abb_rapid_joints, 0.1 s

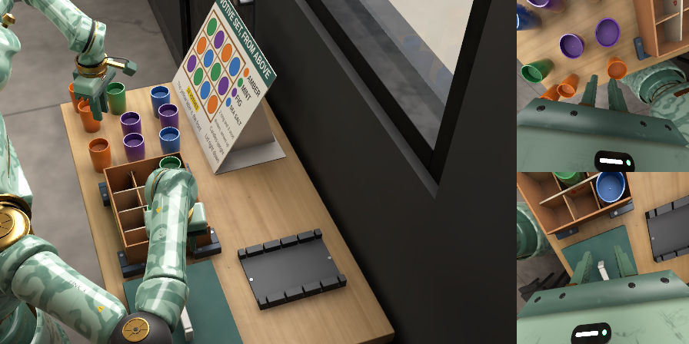R joints 108 70 -85 133 -116 100 -41, 433 -245 128, 9 17 -98, 96 -28 3, 40. L joints 127 50 -100 130 135 -104 64, 425 189 150, 0 0 -100, -72 -69 0, 20. Torso joints 168. Base. Camera 132 -1102 1258, 34 61 -71, 88 -47 2
T_ROB_R: MoveAbsJ [108.0,69.9,-84.5,133.2,-116.3,100.1,-41.1], vmax, fine, tool0;
T_ROB_R: g_MoveTo 40.3;
T_ROB_L: MoveAbsJ [126.9,50.3,-100.4,129.9,135.1,-103.8,64.4], vmax, fine, tool0;
T_ROB_L: g_MoveTo 20.1;
Set_torso [167.8];
Set_base [0.0,0.0,0.0];

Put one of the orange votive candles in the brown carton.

T_ROB_R: MoveAbsJ [110.5,76.3,-86.8,134.5,-118.6,107.5,-53.2], vmax, fine, tool0;
T_ROB_L: MoveAbsJ [122.9,49.0,-101.2,132.0,128.9,-100.3,66.6], vmax, fine, tool0;
